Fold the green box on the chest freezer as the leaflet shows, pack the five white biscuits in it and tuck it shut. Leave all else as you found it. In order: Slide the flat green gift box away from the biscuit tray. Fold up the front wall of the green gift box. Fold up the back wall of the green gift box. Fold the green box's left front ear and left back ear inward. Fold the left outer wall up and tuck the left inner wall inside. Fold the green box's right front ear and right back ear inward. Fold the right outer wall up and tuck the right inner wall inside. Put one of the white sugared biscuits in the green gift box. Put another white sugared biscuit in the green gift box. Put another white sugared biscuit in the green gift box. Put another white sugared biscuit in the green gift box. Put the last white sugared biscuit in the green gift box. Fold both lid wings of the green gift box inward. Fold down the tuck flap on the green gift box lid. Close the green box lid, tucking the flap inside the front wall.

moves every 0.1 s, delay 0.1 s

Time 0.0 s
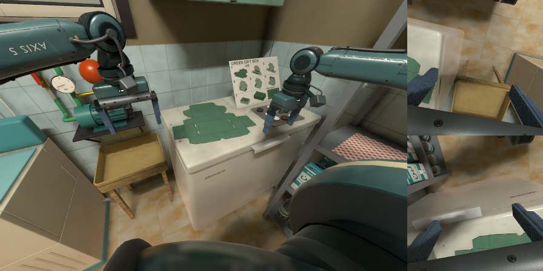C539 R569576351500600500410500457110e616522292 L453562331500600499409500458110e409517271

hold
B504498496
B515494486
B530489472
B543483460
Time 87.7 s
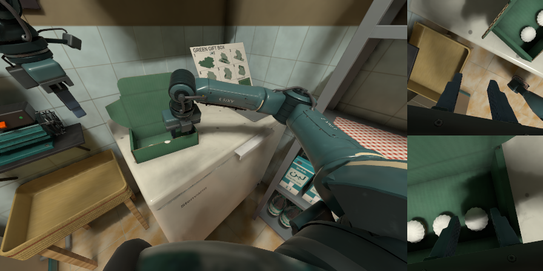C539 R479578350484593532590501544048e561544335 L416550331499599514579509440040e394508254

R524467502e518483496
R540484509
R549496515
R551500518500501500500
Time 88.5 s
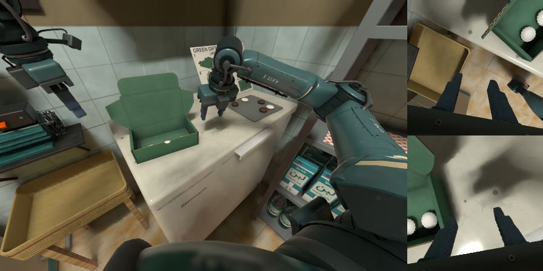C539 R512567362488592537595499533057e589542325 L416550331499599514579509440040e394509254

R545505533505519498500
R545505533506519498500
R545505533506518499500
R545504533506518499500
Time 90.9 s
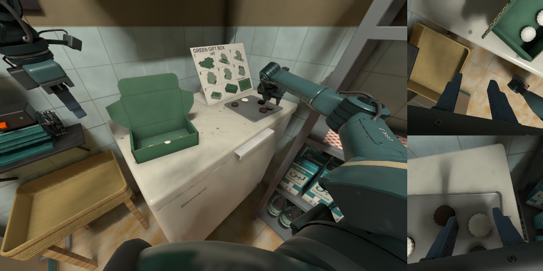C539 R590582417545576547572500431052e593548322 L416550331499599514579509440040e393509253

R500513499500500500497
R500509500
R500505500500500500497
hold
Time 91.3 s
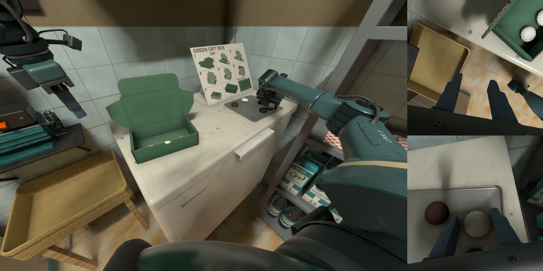C539 R591587417545576547572500431046e594550321 L416550331499599514579509440040e393509254

R500500500500500500497
hold
R500500500500500500497
hold
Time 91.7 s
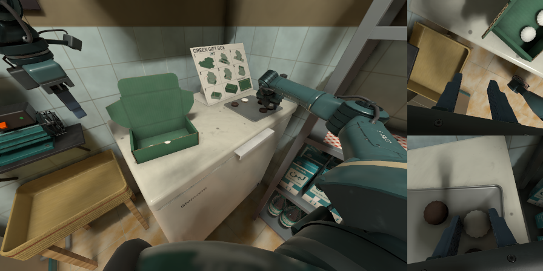C539 R591587417545576547572500431040e594550321 L416550331499599514579509440040e393509254

R500500500500500500497
hold
R500500500500500500497
hold
R500497500
R499481500
R497465498500499501500
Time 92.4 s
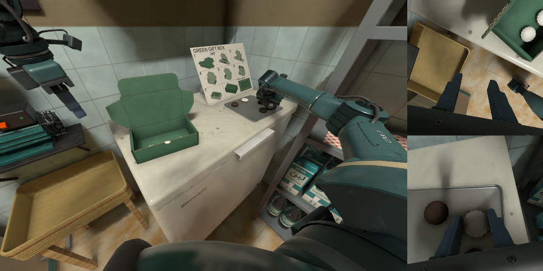C539 R591586417545576547572500431038e594549321 L416550331499599514579509440040e393509253

R486465492500495501500
R474475486499490500500
R461487479498485500500e512494492
R453493475498482500500
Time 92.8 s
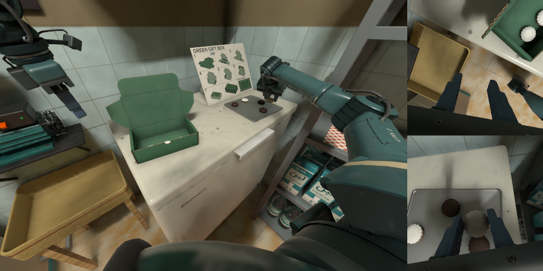C539 R585574414541576550577501436038e596546320 L416550331499599514579509440040e393509254

R450496473499481500497
R449497472498481500500
R448498472498481500500
R448497473498480501500
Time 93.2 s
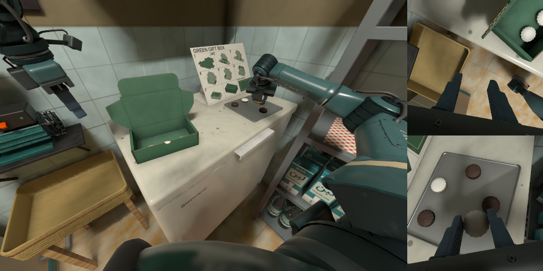C539 R562571401525577558593499462038e600545317 L416550331499599514579509440040e393509254

R448497473498480501500
R448496473498481501500
R449497473498481500500e492497507
R449497473498481500500e490496509
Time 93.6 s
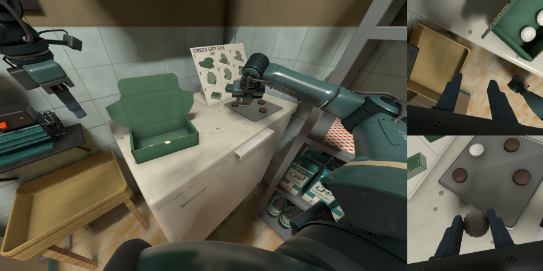C539 R539570390507579561599499490038e598545319 L416550331499599514579509440040e393509254

R449496473498481501500e487497510
R449496473498481501500e485499511
R449496473498480501500e482498512
R449496473498480500500e479498513 Le501499500
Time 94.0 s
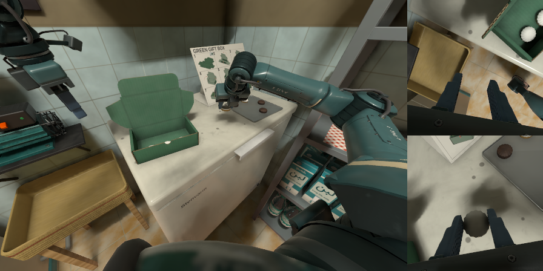C539 R518568378490580559598499518038e591545323 L416550331499599514579509440040e393509254

R448496474499481500500e475499514
R448497475499483500500e473499514
R448498478499489501500e466496515
R448499481
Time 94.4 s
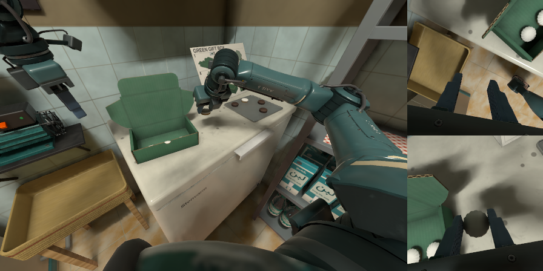C539 R496566367475581553590500543038e579543330 L416550331499599514579509440040e394508253

R447500483
R448501484
R453509485
R459518487
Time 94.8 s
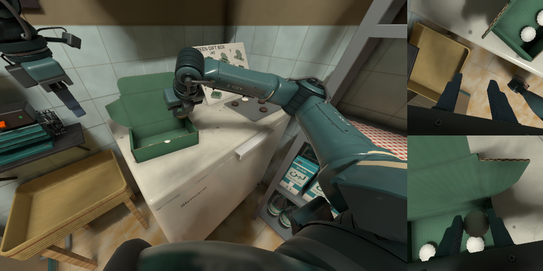C539 R473566360474581552590500544038e558541335 L416549331499599514579509440040e394508253

R463525487
R466527488
R472527490
R479525493
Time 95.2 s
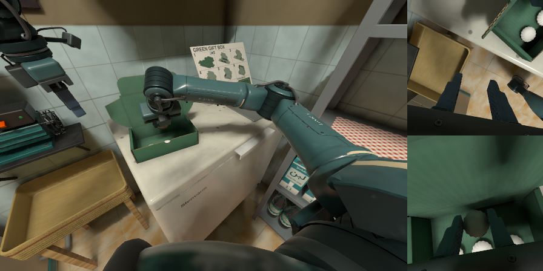C539 R460575355474581552590500544038e547545335 L416549331499599514579509440040e394508253

R489521496
R496518498500500500509
R500511500
hold
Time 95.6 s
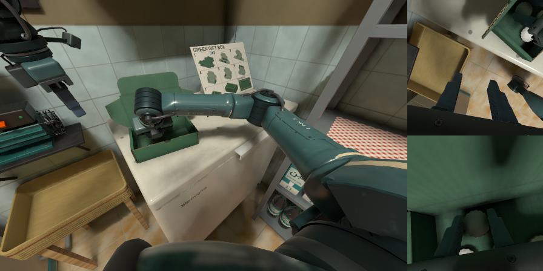C539 R454585353474581552590500544046e542550335 L416549331499599514579509440040e394508253

hold
hold
hold
R504485501
R510470503
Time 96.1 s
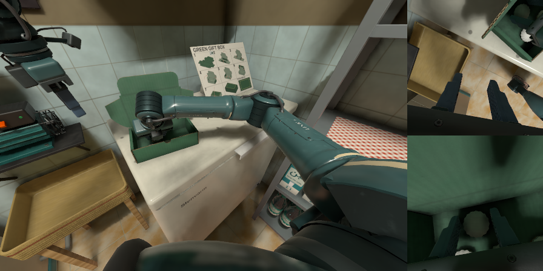C539 R454586354474581552590500544047e542550335 L416549331499599514579509440040e394508253

R523464508
R535468513500500500511
R543472516e541485499
R546476516
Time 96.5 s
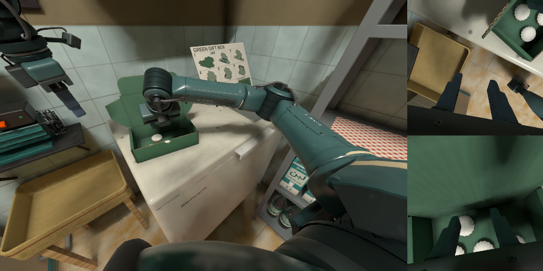C539 R465571357474581552590500544054e555542335 L416549331499599514579509440040e394508253

R549486515
R551495516
R551500519
R550501522
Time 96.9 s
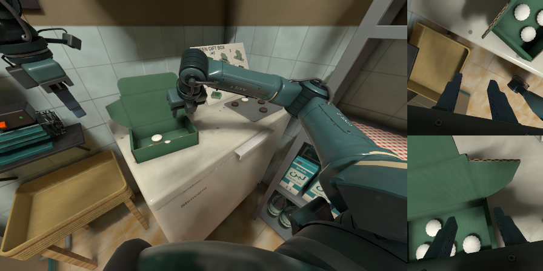C539 R483566363474581552590500544058e571542333 L416550331499599514579509440040e394508253

R546502528500504500500
R542504534500507500500
R539505539500509500500
R538506542500509500500
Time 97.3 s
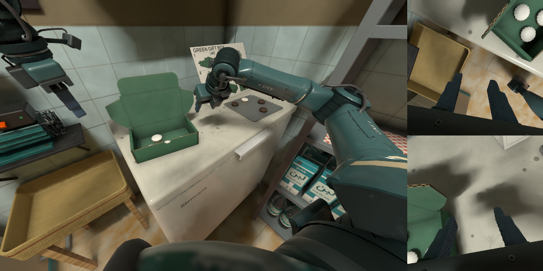C539 R505567377477581554592501538058e588545325 L416550331499599514579509440040e394508253

R537506542500509499500e510500495
R537505542501509499500e506498497
R537505542501509500500
R537505543501509500500
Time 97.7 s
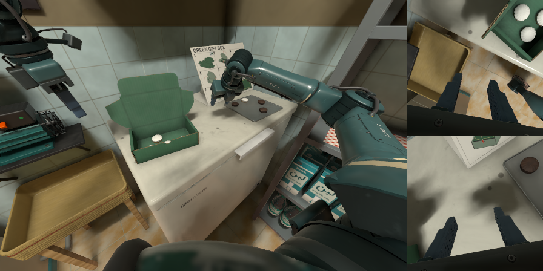C539 R521570395485581557597500526058e591545324 L416550331499599514579509440040e394508253

R537505543501509500500
R536505542501509500500
R537505542500509500500
R536505542500509500500
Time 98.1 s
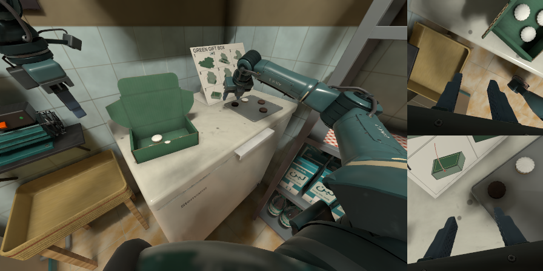C539 R538572413492581559599500513058e588546325 L416550331499599514579509440040e394508253

R536505542501509500500
R535504542501509500500
R531503537501508500500
R526503532501506500500
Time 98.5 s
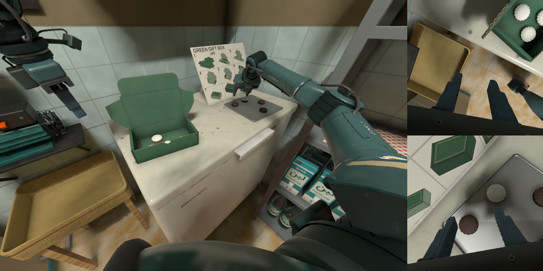C539 R553574431500581559600500500058e579545330 L416550331499599514579509440040e394508253

R522502528501505500500
R513501517501504500500
R503500506
hold
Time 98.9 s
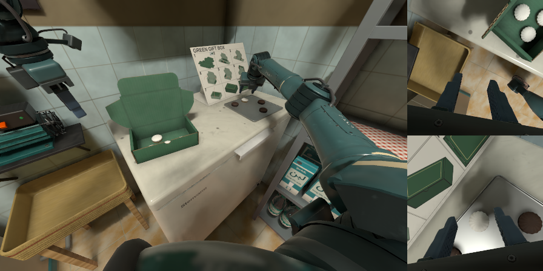C539 R561575439504581559600501493058e569543333 L416550331499599514579509440040e394508253

R499500501
hold
hold
hold
